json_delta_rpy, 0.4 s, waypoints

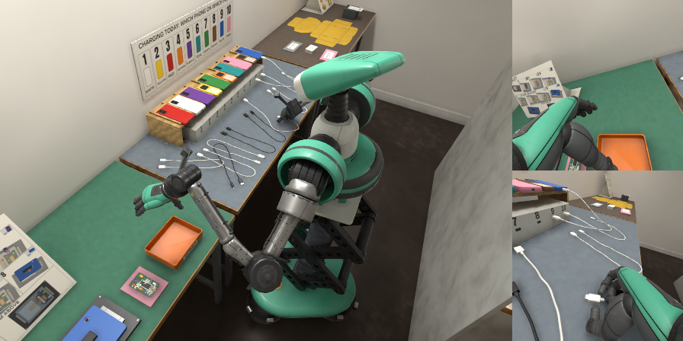R 383 -439 -1, 43 1 -90, 0 -100 -1, 12, tips 18 28 106, 17 66 108, 7 43 73, -10 39 63, -22 40 57. L 436 428 203, 7 -16 -98, -91 -42 0, 96, tips 15 12 123, 21 -106 124, 4 -106 125, -13 -107 122, -28 -104 102. Base. Camera -58 876 1014, 27 -64 -72, -89 -45 6

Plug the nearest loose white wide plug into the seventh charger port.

{"right": {"position": {"x": 1.3, "y": -1.4, "z": 13.5}, "rotation": {"roll": 0.0, "pitch": 0.0, "yaw": -0.3}, "thumb": {"thumb_x": -1.0, "thumb_y": 0.0, "thumb_z": 0.0}, "index": {"index_x": -0.1, "index_y": 0.0, "index_z": -0.1}, "middle": {"middle_x": 0.0, "middle_y": 0.2, "middle_z": 0.1}, "ring": {"ring_x": 0.0, "ring_y": 0.6, "ring_z": 2.7}, "little": {"little_x": 0.9, "little_y": 0.0, "little_z": 2.4}}, "left": {"position": {"x": 0.1, "y": 0.1, "z": -0.1}}}
